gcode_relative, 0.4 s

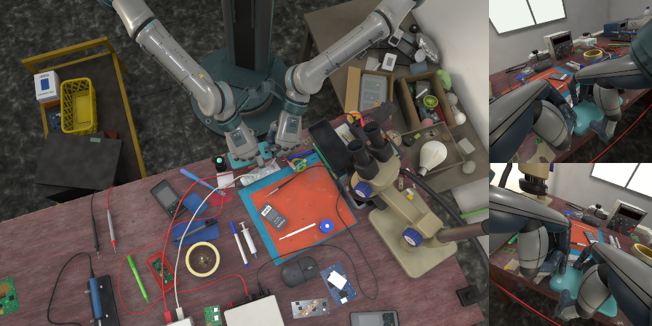R 531 255 11, -19 31 -93, 81 59 3, 21, tips 16 19 107, 16 77 106, 7 32 70, -8 29 64, -17 31 57. L 520 274 25, 24 -37 -90, -91 -41 -7, 0, tips 22 -45 80, 18 -49 119, 6 -36 87, -9 -32 78, -20 -32 71. Camera 860 341 1011, -27 -11 -96, -32 95 -2

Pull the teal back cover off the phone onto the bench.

T1 G91 G1 X0.0 Y0.0 Z0.0 A0.0 B0.0 C0.0 S6.2
T2 G91 G1 X3.3 Y1.9 Z-2.9
